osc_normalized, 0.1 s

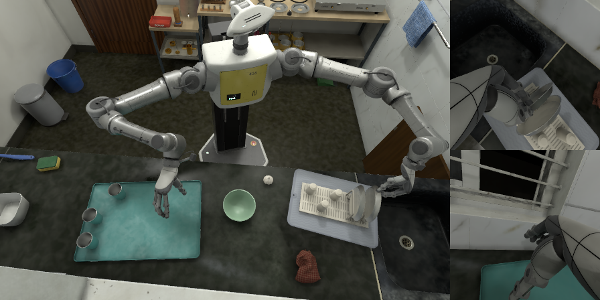R 578 -393 224, 49 10 -87, 67 -68 29, 104, tips 9 -10 133, 25 112 135, 6 113 135, -11 113 131. L 710 428 192, -7 -73 -68, -65 -48 58, 0, tips 18 -44 133, 25 -58 135, 9 -56 134, -11 -46 60. Base. Camera 925 -268 1137, -50 11 -86, 23 97 -1

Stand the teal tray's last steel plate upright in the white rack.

[0.000, 0.000, 0.000, 0.000, 0.000, 0.000, -1.00, 0.000, 0.000, 0.000, 0.000, 0.000, 0.000, 0.000, 0.000, 0.000, 0.000, 0.000, 0.000, 0.002, -0.001, -0.047, 0.000, 0.000, 0.000, 1.00, 0.000, 0.000, 0.000, 0.000, 0.000, 0.000, 0.000, -0.006, 0.003, 0.000, 0.000, 0.000, 0.000, 0.000, 0.000]
